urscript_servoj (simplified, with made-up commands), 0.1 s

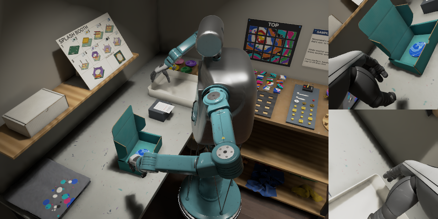R joints 59 94 -82 128 40 -42 59, 379 -397 127, 0 1 -100, 100 -2 0, 96, tips 15 -12 123, 21 105 125, 4 106 126. L joints 77 100 -89 113 116 -39 -44, 371 419 183, 7 -6 -100, -76 64 -9, 36, tips 15 -21 124, 21 -72 125, 4 -72 125. Torso joints 388. Base. Camera 134 1107 1129, 12 -76 -64, -99 -11 -5
right: servoj([1.0300, 1.6342, -1.4338, 2.2303, 0.7036, -0.7344, 1.0371])
right: rq_move(0)
right: set_thumb([0.015, -0.012, 0.123])
right: set_index([0.021, 0.105, 0.125])
right: set_middle([0.004, 0.106, 0.126])
left: servoj([1.3481, 1.7521, -1.5609, 1.9729, 2.0206, -0.6776, -0.7724])
left: rq_move(159)
left: set_thumb([0.015, -0.021, 0.124])
left: set_index([0.021, -0.072, 0.125])
left: set_middle([0.004, -0.072, 0.125])
set_torso([0.388])
set_base([0.000, 0.000, 0.0000])

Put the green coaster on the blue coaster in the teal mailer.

right: servoj([1.1269, 1.7514, -1.5688, 2.1838, 0.6754, -0.7110, 1.1499])
right: rq_move(1)
right: set_index([0.021, 0.106, 0.124])
right: set_middle([0.004, 0.107, 0.125])
left: servoj([1.3474, 1.7518, -1.5618, 1.9728, 2.0198, -0.6769, -0.7722])
left: set_index([0.021, -0.073, 0.126])
set_base([0.000, 0.000, -0.0001])
